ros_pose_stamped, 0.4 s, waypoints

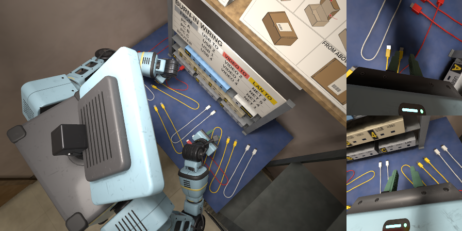R 454 -203 144, 76 -1 -65, 1 -100 2, 33. L 470 253 64, -11 41 -90, 96 27 1, 26. Base. Camera 168 -220 1166, 19 21 -96, 76 -65 0
right_pose: {position: {x: 0.4539, y: -0.2027, z: 0.1438}, orientation: {x: 0.910, y: 0.006, z: 0.415, w: 0.006}}
right_gripper: {position: 0.0329}
left_pose: {position: {x: 0.4696, y: 0.2530, z: 0.0637}, orientation: {x: -0.590, y: -0.777, z: -0.136, w: 0.172}}
left_gripper: {position: 0.0258}
base: {forward: 0.0000, left: 0.0000, turn_left: 0.000}

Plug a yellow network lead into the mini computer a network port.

right_pose: {position: {x: 0.4539, y: -0.2027, z: 0.1444}, orientation: {x: 0.909, y: 0.006, z: 0.416, w: 0.006}}
left_pose: {position: {x: 0.4614, y: 0.2520, z: 0.0142}, orientation: {x: -0.575, y: -0.789, z: -0.131, w: 0.170}}
base: {forward: 0.0002, left: 0.0000, turn_left: 0.000}
